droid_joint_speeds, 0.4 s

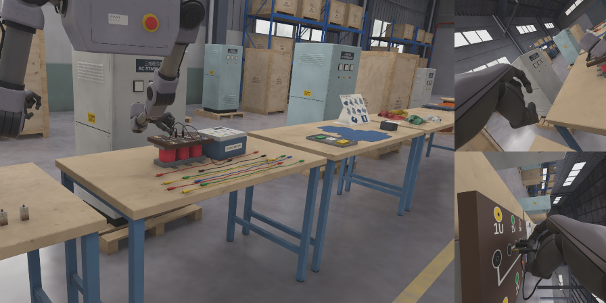R joints 28 1 33 -76 -69 64, 540 -443 165, -32 -69 -65, 75 -60 27, 0, tips 13 35 108, 21 54 110, 5 45 62, -12 43 55, -28 40 51. L joints -3 13 112 63 -51 -45, 512 172 285, 43 -43 -80, -61 51 -60, 10, tips 16 -29 109, 22 -64 110, 5 -44 74, -11 -40 66, -27 -38 60. Torso joints 711. Base. Camera -1064 356 552, 79 -56 -26, -56 -82 7

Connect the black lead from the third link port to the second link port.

[0.02, -0.01, -0.03, -0.01, -0.01, 0.01, 1.00, -0.002, 0.002, -0.001, 0.000, 0.000, 0.000, 0.000, 0.000, 0.000, 0.000, 0.000, 0.000, 0.000, 0.000, 0.000, 0.00, 0.00, 0.00, 0.00, 0.00, 0.00, 0.89, 0.000, 0.000, 0.000, 0.000, 0.000, 0.000, 0.000, 0.000, 0.000, 0.000, 0.000, 0.000, 0.000, 0.000, 0.000, 0.000, 0.000, 0.000, 0.000]
